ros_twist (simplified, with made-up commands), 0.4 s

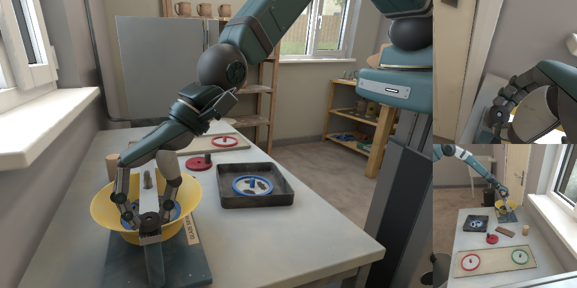R 665 419 984, -4 35 -93, 99 12 0, 19, tips 9 30 123, 25 63 125, 6 65 125. Camera 564 688 1198, 2 -93 -36, -100 -2 -1

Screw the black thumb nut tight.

twist: {linear: {x: 0.000, y: 0.000, z: 0.001}, angular: {x: 0.00, y: 0.00, z: 0.00}}
gripper: {position: 0.021}
thumb: {thumb_x: -0.031, thumb_y: -0.086, thumb_z: 0.035}
index: {index_x: 0.009, index_y: 0.050, index_z: 0.018}
middle: {middle_x: -0.001, middle_y: 0.049, middle_z: 0.018}
